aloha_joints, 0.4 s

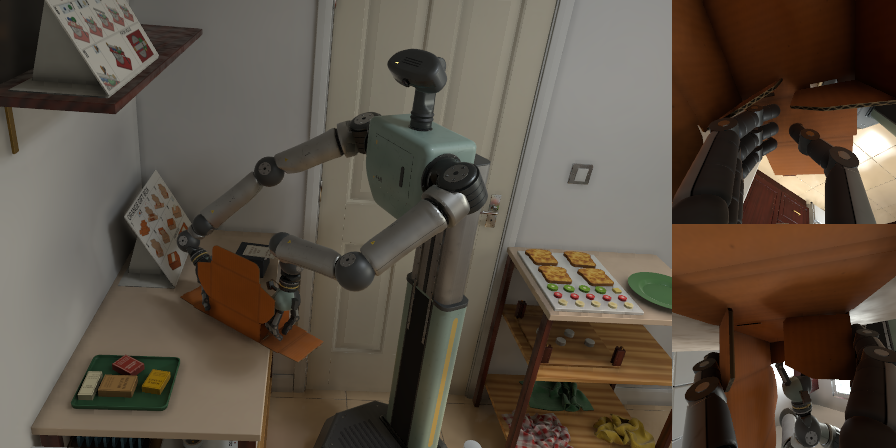R joints 65 28 -133 30 -5 84 -56, 538 -256 893, -32 78 -54, -93 -37 1, 126, tips 0 -82 142, 23 78 145, 0 82 142, -23 81 142. L joints 57 4 -89 81 -83 -41 173, 442 -36 884, 14 5 -99, -98 -15 -15, 11, tips 0 15 145, 23 -13 146, 0 -14 146, -23 -14 147. Torso joints 904. Base. Camera 1047 1286 1972, -45 -78 -44, -88 46 8
[0.997, 0.071, -1.556, 1.412, -1.451, -0.715, 3.028, 0.09, 0.000, 0.015, 0.145, 0.023, -0.013, 0.146, 0.000, -0.014, 0.146, -0.023, -0.014, 0.147, 1.130, 0.487, -2.322, 0.522, -0.080, 1.472, -0.971, 1.00, 0.000, -0.082, 0.142, 0.023, 0.078, 0.145, 0.000, 0.082, 0.142, -0.023, 0.081, 0.142, 0.904, 0.000, 0.000, 0.000]

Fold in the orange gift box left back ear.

[1.005, -0.014, -1.555, 1.299, -1.450, -0.711, 3.029, 0.10, 0.000, 0.016, 0.145, 0.023, -0.013, 0.147, 0.000, -0.015, 0.147, -0.023, -0.014, 0.147, 1.128, 0.486, -2.320, 0.520, -0.079, 1.473, -0.971, 1.00, 0.000, -0.080, 0.142, 0.023, 0.076, 0.145, 0.000, 0.082, 0.142, -0.023, 0.080, 0.143, 0.904, 0.000, 0.000, 0.000]
